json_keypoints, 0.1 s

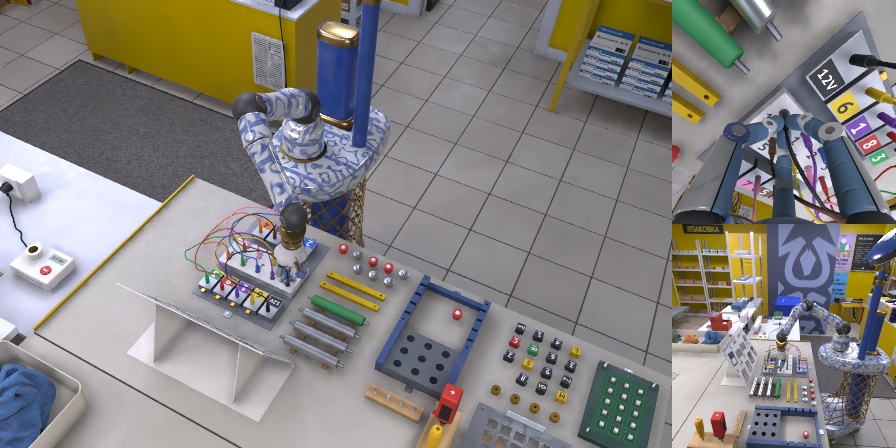R 520 228 906, 3 -6 -100, 34 -94 6, 4, tips 0 -9 146, 10 5 147, -9 5 146. Base. Camera 1518 870 2382, -62 -31 -72, -49 87 4
{"arm": {"points": [516.3, 234.6, 1025.9, 516.1, 238.9, 905.3, 524.3, 216.5, 906.9], "thumb": [0.0, -8.6, 146.4], "index": [9.6, 5.2, 146.5], "middle": [-9.0, 5.2, 146.2]}, "base": [0.0, 0.0, 0.000]}

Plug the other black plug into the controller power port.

{"arm": {"points": [517.3, 234.0, 1015.0, 517.4, 236.5, 894.6, 524.3, 217.7, 895.8], "thumb": [0.0, -2.6, 143.5], "index": [0.3, 0.4, 142.2], "middle": [-0.2, 0.3, 142.0]}}
